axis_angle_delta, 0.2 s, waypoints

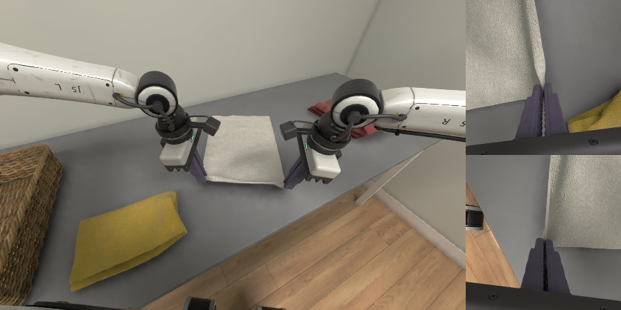R 433 -122 840, 9 14 -99, 100 0 9, 2. L 432 127 841, 9 -14 -99, -100 0 -9, 5. Base. Head 6 46. Camera 150 8 1229, 69 7 -72, 10 -100 0

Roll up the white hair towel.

right position: 0.0 0.0 0.0; rotation: 0.05 -0.98 0.18 0.2; gripper: 0.0
left position: 0.1 0.0 0.0; rotation: 0.32 0.95 0.03 0.2; gripper: 0.6
base: 0.0 0.0 0.0
head: -0.4 -0.1
